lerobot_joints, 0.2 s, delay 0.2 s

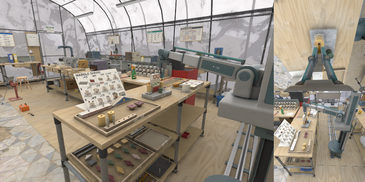R joints 13 99 134 134 0 -99 -98, 751 -161 1041, 0 0 -100, -100 8 0, 9. Torso joints 661. Base. Camera -16 1086 1294, 64 -72 -27, -75 -66 0
{"j1.pos": 12.9, "j2.pos": 99.3, "j3.pos": 134.1, "j4.pos": 134.3, "j5.pos": -0.2, "j6.pos": -99.1, "j7.pos": -98.4, "grip.pos": 9, "t1.pos": 660.6, "forward.pos": 0.0, "left.pos": 0.0, "turn_left.pos": 0.0}

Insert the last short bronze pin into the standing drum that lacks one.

{"j1.pos": 12.9, "j2.pos": 98.8, "j3.pos": 133.6, "j4.pos": 133.8, "j5.pos": -0.2, "j6.pos": -98.7, "j7.pos": -98.3, "grip.pos": 0, "t1.pos": 660.6, "forward.pos": 0.0, "left.pos": 0.0, "turn_left.pos": 0.0}
